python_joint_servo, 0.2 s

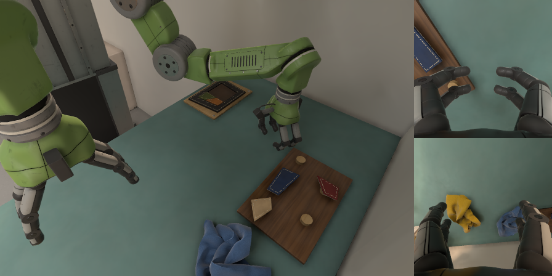R joints -15 -50 93 75 106 164 31, 370 -117 225, 0 0 -100, 0 100 0, 126, tips 18 -74 147, 18 74 147, -18 74 147, -18 -74 147. L joints 28 -6 23 89 130 133 82, 406 375 49, 0 1 -100, -94 35 0, 41, tips 19 28 130, 18 -29 130, -18 -28 131, -18 28 131. Torso joints 805. Base. Camera 639 -101 546, -53 47 -71, 66 75 0
right.servo_j([-0.270, -0.867, 1.627, 1.300, 1.845, 2.861, 0.546])
right.gripper.move(0.126)
right.move_thumb(0.018, -0.074, 0.147)
right.move_index(0.018, 0.074, 0.147)
right.move_middle(-0.018, 0.074, 0.147)
right.move_ring(-0.018, -0.074, 0.147)
left.servo_j([0.496, -0.105, 0.394, 1.557, 2.276, 2.328, 1.425])
left.gripper.move(0.041)
left.move_thumb(0.019, 0.028, 0.130)
left.move_index(0.018, -0.029, 0.130)
left.move_middle(-0.018, -0.028, 0.131)
left.move_ring(-0.018, 0.028, 0.131)
torso.move(0.805)
base.move(0.000, 0.000, 0.000)

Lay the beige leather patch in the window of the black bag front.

right.servo_j([-0.270, -0.867, 1.627, 1.300, 1.846, 2.861, 0.545])
left.servo_j([0.351, -0.078, 0.365, 1.559, 2.285, 2.326, 1.625])
left.move_ring(-0.018, 0.029, 0.130)
